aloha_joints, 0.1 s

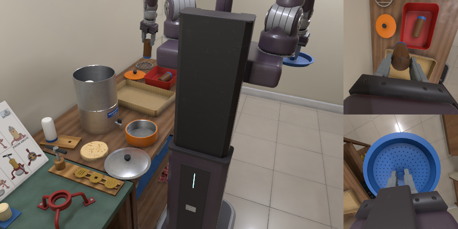R joints 13 22 35 98 1 10 -1, 463 -280 1122, 24 -5 -97, -22 -98 0, 21. L joints 40 46 27 73 -2 20 136, 457 521 1074, 19 17 -97, -9 -98 -19, 49. Torso joints 944. Base. Camera -957 -168 1579, 79 29 -54, 37 -93 3
[0.692, 0.796, 0.465, 1.272, -0.036, 0.351, 2.377, 0.52, 0.228, 0.389, 0.607, 1.718, 0.014, 0.179, -0.022, 0.22, 0.944, 0.000, 0.000, 0.000]

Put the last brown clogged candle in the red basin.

[0.638, 0.921, 0.473, 1.173, -0.040, 0.222, 2.334, 0.43, 0.228, 0.388, 0.607, 1.719, 0.015, 0.180, -0.023, 0.17, 0.944, 0.000, 0.000, 0.000]
